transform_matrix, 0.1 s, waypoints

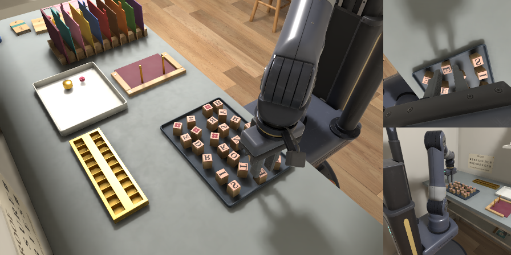R 363 193 850, 0 -1 -100, 99 -11 0, 26. Base. Camera 706 423 1390, -39 -55 -74, -82 58 0
matrix: 0.113 0.994 0.004 0.363 0.994 -0.113 -0.007 0.193 -0.007 0.005 -1.000 0.850; gripper: 0.026
base: 0.000 0.000 0.000

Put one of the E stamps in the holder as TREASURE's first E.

matrix: 0.127 0.992 0.004 0.362 0.992 -0.127 -0.005 0.193 -0.004 0.004 -1.000 0.834
base: 0.000 0.000 -0.001
